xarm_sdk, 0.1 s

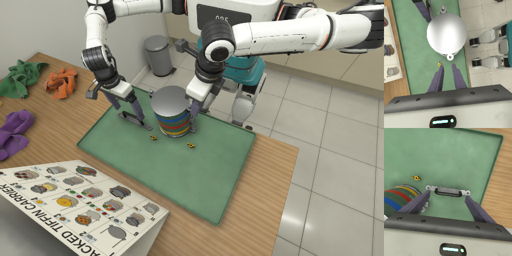R 527 -225 79, 0 0 -100, 0 -100 0, 114. L 468 61 194, -1 -23 -97, -100 1 0, 26. Base. Camera 782 253 679, -42 -30 -85, -47 88 -7
right.set_servo_cartesian([527.0, -225.2, 79.0, 179.9, 0.1, 0.0])
right.set_gripper_position(756)
left.set_servo_cartesian([467.7, 61.4, 193.6, 179.7, -13.5, -90.2])
left.set_gripper_position(175)
base.move(0.0, 0.0, 0.0)

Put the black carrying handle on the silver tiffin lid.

right.set_servo_cartesian([527.3, -225.3, 77.0, 180.0, 0.1, 0.0])
left.set_servo_cartesian([485.7, 101.0, 156.8, 179.8, -8.8, -91.3])
